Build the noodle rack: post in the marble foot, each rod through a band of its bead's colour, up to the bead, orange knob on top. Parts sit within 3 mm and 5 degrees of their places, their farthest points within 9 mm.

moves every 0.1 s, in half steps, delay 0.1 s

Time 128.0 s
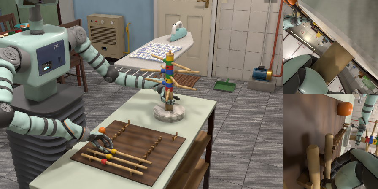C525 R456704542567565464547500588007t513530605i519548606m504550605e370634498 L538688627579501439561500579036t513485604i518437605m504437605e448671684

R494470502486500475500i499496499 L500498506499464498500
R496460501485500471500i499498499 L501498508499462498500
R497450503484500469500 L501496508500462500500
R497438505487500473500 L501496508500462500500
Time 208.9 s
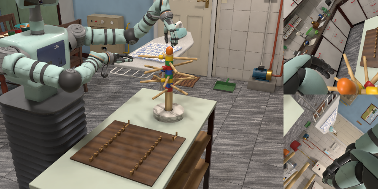C525 R481634642598518508492500600000t512537604i518545605m503541605e423620544 L530611632501600499454501589046t513491604i518432606m504432605e479616689

R509488501
R503494497
hold
hold
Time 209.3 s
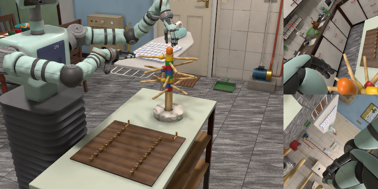C525 R484631643598518508492500600000t512537604i518545605m503541605e424618546 L530611632501600499454501589046t513491604i518432606m504432605e479616688

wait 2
R501498497
R505498496
R509498495
R511496494
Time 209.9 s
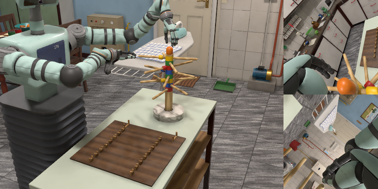C525 R485631643598518508492500600000t512537604i518545605m503541605e424618545 L530611632501600499454501589046t513491604i518432606m504432605e479616689

R509496495
R507498496i500498499
R507498496
R507496496
